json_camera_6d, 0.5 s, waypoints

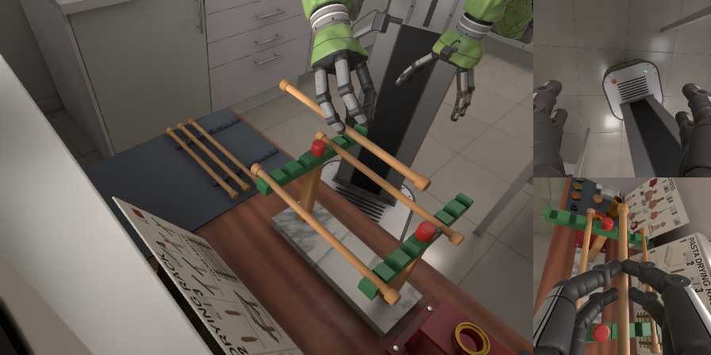R 136 -87 552, 21 97 -9, -67 8 -74, 0, tips 18 -7 146, 18 7 145, -18 13 146, -18 -12 147. L 378 -189 819, -19 68 71, -66 -62 41, 126, tips 18 74 147, 18 -74 147, -18 -74 147, -18 74 147. Base. Camera 652, 5 -69 -72
{"right": {"position": [0.136, -0.087, 0.552], "rotation": [0.709, -0.217, -0.671, -0.672, 0.079, -0.736], "gripper": 0.000, "thumb": [0.018, -0.007, 0.146], "index": [0.018, 0.007, 0.145], "middle": [-0.018, 0.013, 0.146], "ring": [-0.018, -0.012, 0.147]}, "left": {"position": [0.378, -0.189, 0.819], "rotation": [-0.722, 0.393, -0.569, -0.665, -0.624, 0.412], "gripper": 0.126, "thumb": [0.018, 0.074, 0.147], "index": [0.018, -0.074, 0.147], "middle": [-0.018, -0.074, 0.147], "ring": [-0.018, 0.074, 0.147]}, "base": [0.000, 0.000, 0.000]}

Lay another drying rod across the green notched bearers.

{"right": {"position": [0.232, -0.041, 0.590], "rotation": [0.721, -0.221, -0.657, -0.664, 0.055, -0.746], "gripper": 0.000, "thumb": [0.018, -0.006, 0.145], "index": [0.018, 0.004, 0.144], "middle": [-0.018, 0.008, 0.144], "ring": [-0.018, -0.006, 0.144]}, "left": {"position": [0.378, -0.189, 0.819], "rotation": [-0.722, 0.392, -0.570, -0.664, -0.624, 0.412], "gripper": 0.126, "thumb": [0.018, 0.074, 0.147], "index": [0.018, -0.074, 0.147], "middle": [-0.018, -0.074, 0.147], "ring": [-0.018, 0.074, 0.147]}, "base": [0.000, 0.000, 0.000]}
